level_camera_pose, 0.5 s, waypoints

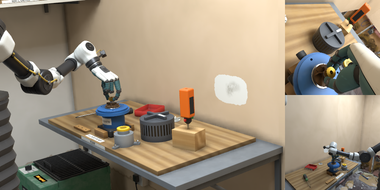R -163 464 1947, 0 100 0, 86 0 -52, 21, tips 15 29 124, 24 64 125, 7 65 125, -10 41 66, -21 39 59. Base. Camera 640, -2 23 97, 100 7 0
R459616737500600500586500448021t500500500i500500500m500500500r500500500l500500500 B500500500

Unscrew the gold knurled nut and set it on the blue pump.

R459616736499600500592501540003t501513496i499492498m499493498r500500498l500500498 B500501500
